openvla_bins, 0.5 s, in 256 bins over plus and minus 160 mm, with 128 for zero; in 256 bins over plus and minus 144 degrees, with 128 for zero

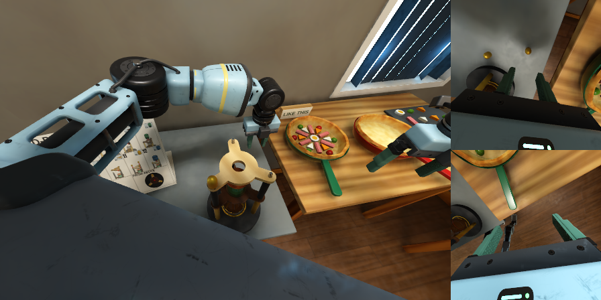R 418 45 364, 0 62 78, 99 9 -7, 104. L 118 -24 580, 0 63 78, 99 -12 10, 44. Base. Head 20 52. Camera 1355, 0 -62 -78

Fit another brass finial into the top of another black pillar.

128 128 128 128 128 128 241 129 161 192 128 128 128 102 128 128 128 128 128
